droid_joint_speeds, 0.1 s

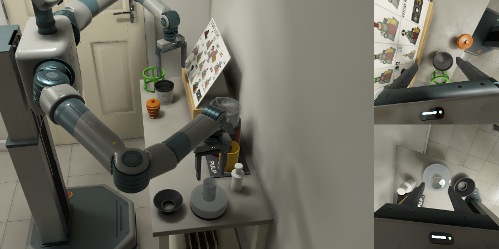R joints 76 59 -79 102 -97 90 -55, 587 -385 177, 0 0 -100, -99 -13 0, 78. L joints 101 57 -110 117 -90 77 -3, 528 312 201, 0 -1 -100, -89 -46 0, 128. Torso joints 740. Base. Camera 354 -1388 1242, 11 77 -63, 99 -14 0

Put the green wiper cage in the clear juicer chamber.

[-0.01, 0.00, 0.00, 0.00, 0.00, -0.01, 0.00, 0.39, -0.07, 0.55, -0.05, 0.09, -0.15, 0.01, -0.43, 0.00, 0.000, 0.000, 0.000, 0.00]
